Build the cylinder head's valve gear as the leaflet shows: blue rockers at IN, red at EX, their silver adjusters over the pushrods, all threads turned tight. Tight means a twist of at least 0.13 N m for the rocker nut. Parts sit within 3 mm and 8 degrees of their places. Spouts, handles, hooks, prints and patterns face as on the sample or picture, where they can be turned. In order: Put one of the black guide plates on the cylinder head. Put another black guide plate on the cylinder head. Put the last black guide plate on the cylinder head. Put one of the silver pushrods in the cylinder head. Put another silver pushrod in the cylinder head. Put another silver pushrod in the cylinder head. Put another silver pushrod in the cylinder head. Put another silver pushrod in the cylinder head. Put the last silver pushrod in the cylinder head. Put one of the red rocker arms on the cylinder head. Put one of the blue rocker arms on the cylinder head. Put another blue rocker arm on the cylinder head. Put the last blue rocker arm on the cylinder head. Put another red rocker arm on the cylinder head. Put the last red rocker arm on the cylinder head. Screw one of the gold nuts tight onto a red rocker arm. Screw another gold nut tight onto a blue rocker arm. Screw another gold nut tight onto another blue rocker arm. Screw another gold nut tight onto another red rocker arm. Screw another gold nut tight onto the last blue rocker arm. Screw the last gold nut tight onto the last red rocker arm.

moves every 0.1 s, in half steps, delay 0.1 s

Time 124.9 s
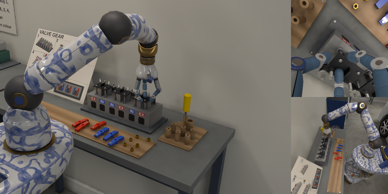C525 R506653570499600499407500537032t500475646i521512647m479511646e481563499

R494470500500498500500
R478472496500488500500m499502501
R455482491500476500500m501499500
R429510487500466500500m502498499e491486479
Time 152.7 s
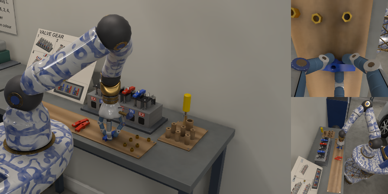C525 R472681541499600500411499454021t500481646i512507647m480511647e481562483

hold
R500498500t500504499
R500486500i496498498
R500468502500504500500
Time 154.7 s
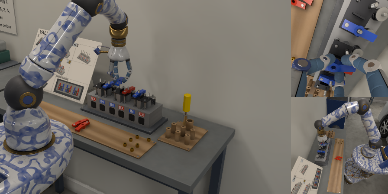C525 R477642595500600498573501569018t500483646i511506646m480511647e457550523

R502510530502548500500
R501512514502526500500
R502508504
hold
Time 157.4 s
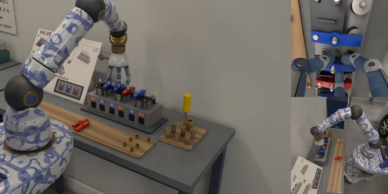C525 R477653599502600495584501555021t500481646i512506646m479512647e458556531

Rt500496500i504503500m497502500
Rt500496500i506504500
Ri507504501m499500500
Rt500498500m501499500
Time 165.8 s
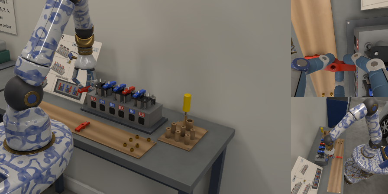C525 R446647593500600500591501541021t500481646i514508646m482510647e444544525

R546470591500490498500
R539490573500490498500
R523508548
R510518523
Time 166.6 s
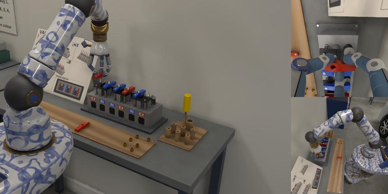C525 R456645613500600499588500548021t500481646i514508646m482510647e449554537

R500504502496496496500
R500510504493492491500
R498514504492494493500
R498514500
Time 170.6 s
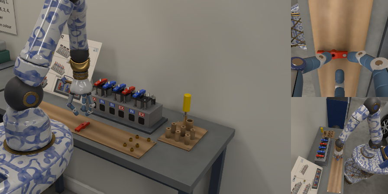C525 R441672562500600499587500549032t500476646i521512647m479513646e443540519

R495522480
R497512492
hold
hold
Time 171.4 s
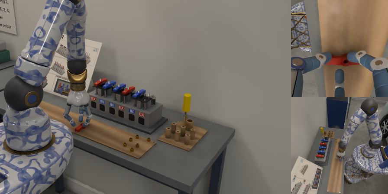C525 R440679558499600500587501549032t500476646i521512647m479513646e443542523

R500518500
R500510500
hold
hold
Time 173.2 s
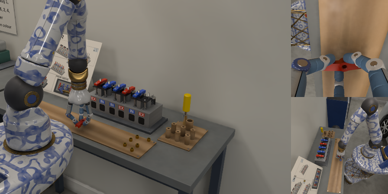C525 R443672559500600500580500560020t500483646i515507647m482509647e444539515

R583430524498398500500m508497497e547502437
R590438524498388500500i494499497e560514448
R590446524500388500500e561522458
R592452525500388500500e565532464
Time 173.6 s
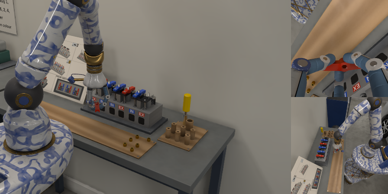C525 R461657564500600500516501599020t500483646i515507647m482509647e456541503

R592458525500386500500i494500498e568542471
R592462525500386500500e568548479
R592466527500386498500t500501500e567554485
R592470527500386498500
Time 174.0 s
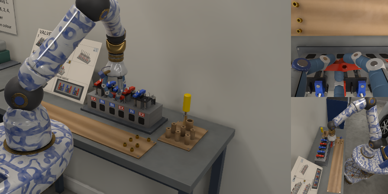C525 R481648569499600500435500576020t500483646i515508646m482509647e471551497

R592474525500386498500
R590480524500390500500
R585484524500396500500
R573494519500412498500e535554517
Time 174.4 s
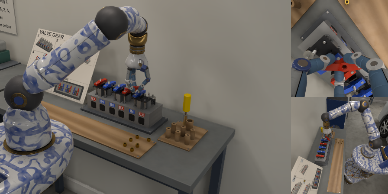C525 R501642575499600499400499501020t500483646i515508646m482509647e482565499

R555504516502430498500
R535512511500454498500
R520514505500474498500
R508510503
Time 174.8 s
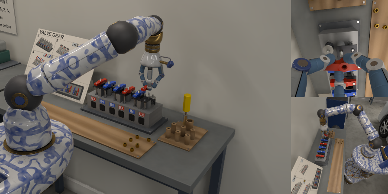C525 R511643578499600499410499456020t500483646i515508646m482509647e486572502

hold
hold
hold
R500504498502502504500
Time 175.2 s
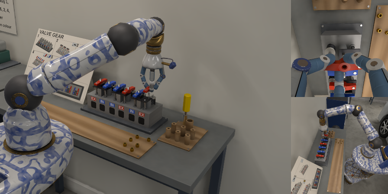C525 R512644578500600500411500454020t500483646i515508646m482509647e486572502

R500510498503502508500
R500512498504502506500
R500514500
R500516500
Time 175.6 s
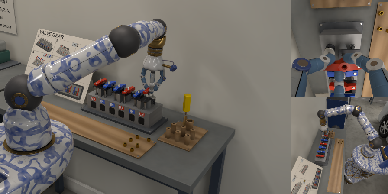C525 R512647577496600502411497455020t500483646i515508646m482509647e487574501

R500518500
R500520500
R500520500
R500516500
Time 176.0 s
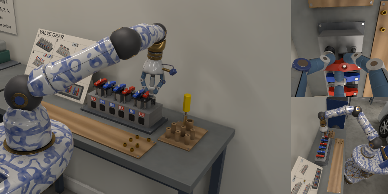C525 R512651578496600502411497455020t500483646i515508646m482509647e488576501

R500512500
hold
hold
hold
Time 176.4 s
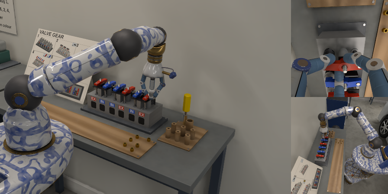C525 R512653578496600502411497455020t500483646i515508646m482509647e488577501

Rt500501500i497500499m504498498
Rt500501500i499500500m501500500
Rt500499500i501501500m499501500
Rt500498500i502501500m499501500
Rt500497500i502501500m498501500
Rt500496500i503502500m498501500
Rt500495500i504503500m497502500
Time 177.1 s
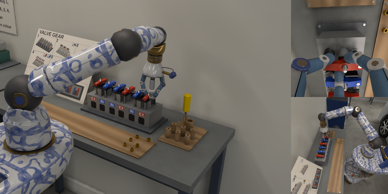C525 R512653578496600502411497455025t500480647i517509647m480511647e488576501

Rm499501499
Ri502502500
hold
R500498500
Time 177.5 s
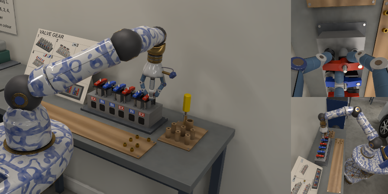C525 R512653578496600502411497455032t500476647i521512647m478512646e488576501

hold
R500488500
R498472498
R489466481500498500500e495482480
R477472452500496498500e492472449
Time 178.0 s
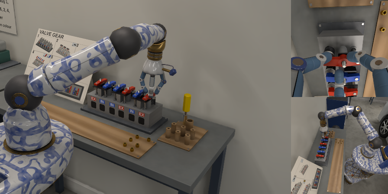C525 R511648576496600502411497455032t500476647i521512647m478512646e487574499

R463490423500492498500e487464423
R451516402498490498500e483466407
R448540392498490498500e481476404
R448554392498490500500e478484408
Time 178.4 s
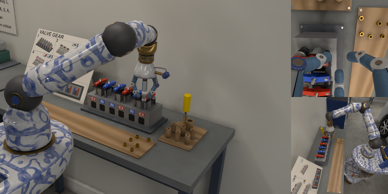C525 R501651556499600501414500449032t500476647i521512647m478512646e483567479

R449562398498490500500m501500500e480492420
R451572402498490500500e483500429
R458572415498492500500e488506445
R466570435498494500500e497512464
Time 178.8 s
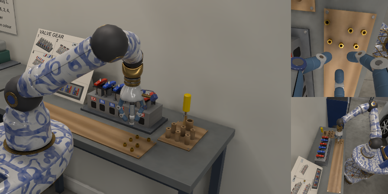C525 R490666535500600501418500443032t500476647i521512647m479512646e479566464

R479560458498496500500
R489542481
R496524494500498500500
hold
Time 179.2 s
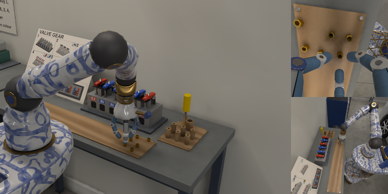C525 R487676529500600500419500441032t500476647i521512647m479512646e481569462

R500500500
hold
hold
R500512500t500505500i495498500m504498500
R500524500
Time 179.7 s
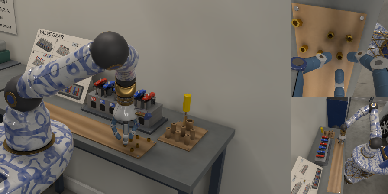C525 R487677529500600500419500441030t500477647i520511647m480511646e481569462

R500524500t500505500i495498500m504498500
R500518500t500502500i499499500
Rt500503499i495497498m505497498
R500502500t500502500i498499500m502499500
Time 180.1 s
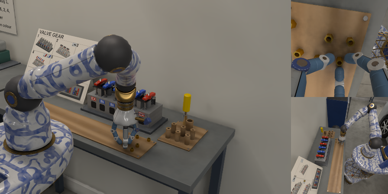C525 R487681529500600500419500441020t500482646i516509647m484509646e483571463

Rt500502499i497498499m502499499
Rt500503499i496498498m503498499
Rt500503501i498499501m503499501
Rt500503501i498498501m502499501
Rt500503501i498499501m502499501
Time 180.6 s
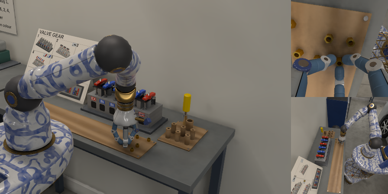C525 R487681529500600500419500441012t500485646i512507646m488507646e483571463

Rt500505500i496497500m504498500
Rt500503500i496497500m504497500
Rt500503498i497498498m503498498
Rt500506496i491495494m508495495
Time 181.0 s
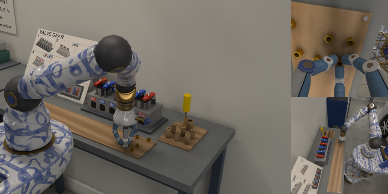C525 R487681529500600500419500441009t500488647i511506648m489507648e483571463

Rt500511494i487492491m513493491
R500498500
R500486502500498500500
R495472510500496500500i487493492m512493493
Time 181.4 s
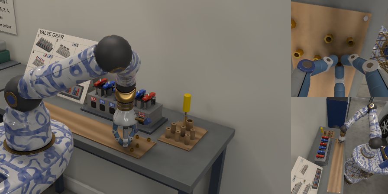C525 R487681529500600500419500441007t500488646i510505646m490506646e482571463

R485456537500488500500e497488516
R473444566500480500500e503486538
R464440588500472500500e510488561
R459440601500468500500
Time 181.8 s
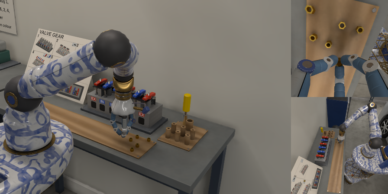C525 R483670539500600500427500432007t500488646i510505646m490506646e483567471

R458444607500466502500
R456446609500464502500
R454448609500464500500
R456452609500466500500e499510594
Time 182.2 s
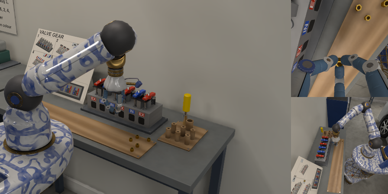C525 R474658563500600499447499415007t500488646i510505646m490506646e484566491

R456454611502466500500e495516598
R454456613502464500500e487516601
R454460611502464500500e479518603
R456466607500466500500e473522600
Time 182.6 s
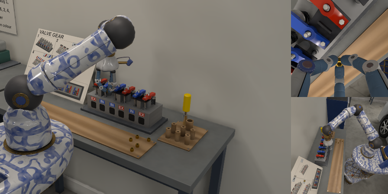C525 R464648588500600499473499404007t500488646i510505646m490506646e481570514

R461476593502470500500
R468488578502474500500
R481502549502484498500
R490510527502492498500
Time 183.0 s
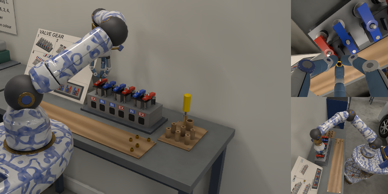C525 R456643608500600499494499400007t500488646i510505646m490506646e475575531

R497508512
hold
hold
hold
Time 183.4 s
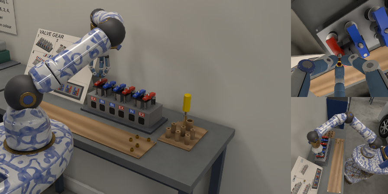C525 R455645610500600499496499400007t500488646i510505646m490506646e474575532

R500504498502500498500
R500508498502498496500
R502510500
R500512500
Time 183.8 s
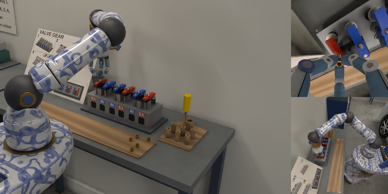C525 R455646610502600501497501400007t500488646i510505646m490506646e475575532

R500512500
R500512500
hold
hold
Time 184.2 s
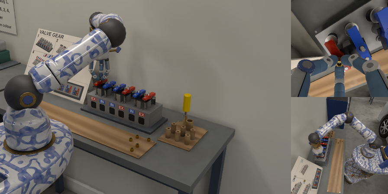C525 R455649610502600501497501400007t500489646i510506646m490506646e475576532

R500502500500532500500
R500502500502566502500e494490500
R500502500502590502500
R500502500502606500500e486478501
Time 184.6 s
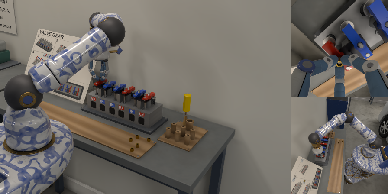C525 R455649610501600501464501407007t500489646i510505646m490506646e474574532

R500502500500614500500
R500500500502614502500
R500500500502612502500e482478501
R500502500502612502500
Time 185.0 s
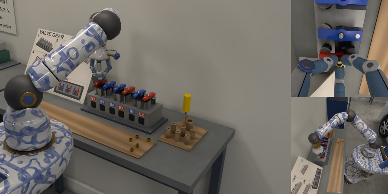C525 R455649610501600501406502466007t500489646i510505646m490506646e470568532

R500500500500614500500
R500500500500616500500e478478504
R500502500502616502500
R500500500502614502500
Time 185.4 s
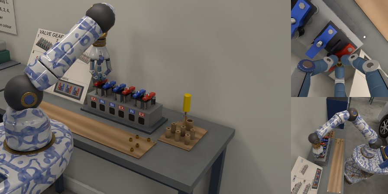C525 R455649610501600500414501551007t500489646i510505646m490506646e464563532

R500500500500612500500
R500500500500614500500
R500500500502614500500e478484504
R500500500502614500500m511492493
